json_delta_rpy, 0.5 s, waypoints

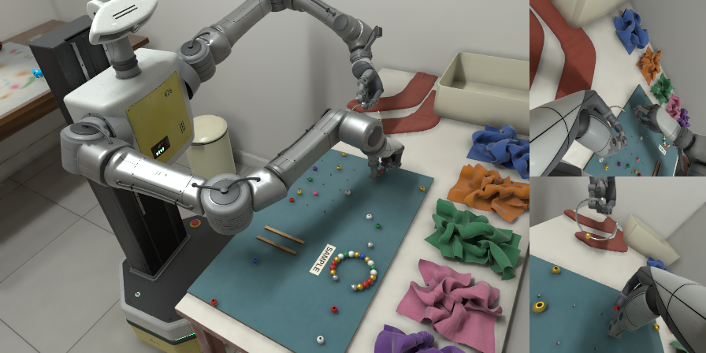R 703 162 22, 1 1 -100, 39 92 2, 0, tips 18 39 122, 19 63 123, 7 48 73, -11 43 66. L 603 308 139, 1 -98 -17, -58 -14 80, 1, tips 17 -39 134, 17 -63 135, 7 -49 68, -11 -47 60. Camera 888 -717 786, -41 64 -65, 89 45 -11

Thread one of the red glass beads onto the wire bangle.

{"right": {"position": {"x": -26.8, "y": 32.0, "z": 69.1}, "rotation": {"roll": 4.8, "pitch": -10.8, "yaw": -4.2}, "thumb": {"thumb_x": 0.0, "thumb_y": 7.0, "thumb_z": -1.9}, "index": {"index_x": 0.7, "index_y": -6.3, "index_z": -3.0}, "middle": {"middle_x": 0.0, "middle_y": 0.5, "middle_z": -5.1}, "ring": {"ring_x": 0.0, "ring_y": 1.3, "ring_z": -4.5}}, "left": {"position": {"x": -0.2, "y": 0.0, "z": 0.2}, "grip": 0.00, "thumb": {"thumb_x": 6.0, "thumb_y": -15.0, "thumb_z": -5.0}, "index": {"index_x": 1.7, "index_y": 16.2, "index_z": -6.0}, "middle": {"middle_x": 0.0, "middle_y": 0.0, "middle_z": -0.1}, "ring": {"ring_x": 0.0, "ring_y": -0.1, "ring_z": 0.0}}}
